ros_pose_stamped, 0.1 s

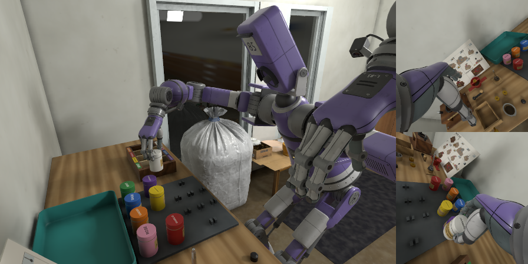R 580 -132 160, 0 0 -100, 69 72 1, 43, tips 15 16 124, 24 74 125, 6 74 125, -10 42 56. L 436 442 359, 0 0 -100, -100 0 0, 96, tips 15 12 123, 21 -106 124, 4 -106 125, -13 -107 122. Base. Camera 700 628 528, -34 -87 -36, -93 37 -3
right_pose: {position: {x: 0.5798, y: -0.1321, z: 0.1597}, orientation: {x: 0.371, y: 0.928, z: 0.003, w: 0.000}}
right_gripper: {position: 0.0429}
right_thumb: {thumb_x: 0.0152, thumb_y: 0.0160, thumb_z: 0.1242}
right_index: {index_x: 0.0239, index_y: 0.0739, index_z: 0.1251}
right_middle: {middle_x: 0.0064, middle_y: 0.0739, middle_z: 0.1252}
right_ring: {ring_x: -0.0100, ring_y: 0.0419, ring_z: 0.0564}
left_pose: {position: {x: 0.4360, y: 0.4416, z: 0.3594}, orientation: {x: 0.707, y: -0.707, z: 0.001, w: 0.000}}
left_gripper: {position: 0.0960}
left_thumb: {thumb_x: 0.0150, thumb_y: 0.0120, thumb_z: 0.1231}
left_index: {index_x: 0.0211, index_y: -0.1057, index_z: 0.1242}
left_middle: {middle_x: 0.0040, middle_y: -0.1062, middle_z: 0.1253}
left_ring: {ring_x: -0.0125, ring_y: -0.1069, ring_z: 0.1215}
base: {forward: 0.0000, left: 0.0000, turn_left: 0.000}

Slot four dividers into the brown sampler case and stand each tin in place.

right_pose: {position: {x: 0.5748, y: -0.1846, z: 0.1599}, orientation: {x: 0.364, y: 0.931, z: 0.001, w: -0.002}}
right_gripper: {position: 0.0283}
right_thumb: {thumb_x: 0.0172, thumb_y: 0.0340, thumb_z: 0.1212}
right_index: {index_x: 0.0228, index_y: 0.0660, index_z: 0.1238}
right_middle: {middle_x: 0.0064, middle_y: 0.0639, middle_z: 0.1222}
right_ring: {ring_x: -0.0100, ring_y: 0.0437, ring_z: 0.0556}
left_pose: {position: {x: 0.4360, y: 0.4416, z: 0.3593}, orientation: {x: 0.707, y: -0.707, z: 0.000, w: 0.000}}
base: {forward: -0.0001, left: -0.0001, turn_left: 0.000}
